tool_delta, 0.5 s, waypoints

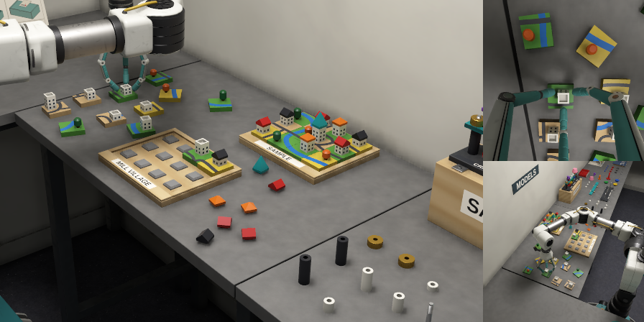R -285 796 1847, 0 100 0, 8 0 -100, 38, tips 0 -25 200, 22 13 200, -22 13 200. Base. Camera 833, 1 48 88, 100 -1 0

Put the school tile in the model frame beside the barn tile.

R500500506500500500496t500503500i497498500m503498500 B500500500
